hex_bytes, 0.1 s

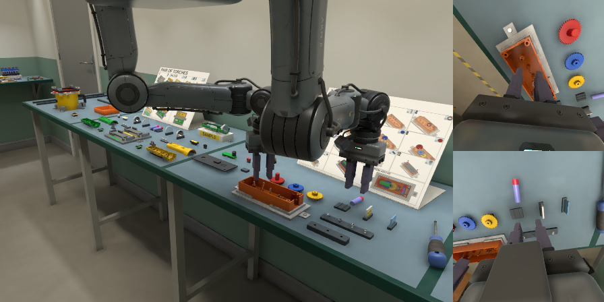R 337 364 759, 0 100 0, 71 0 -70, 30. L 104 371 844, 0 100 0, 99 0 14, 27. Base. Camera 1245, 0 34 94, 100 0 0

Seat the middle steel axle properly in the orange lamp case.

800800800800800800AF9800800813800800800B7B800800800
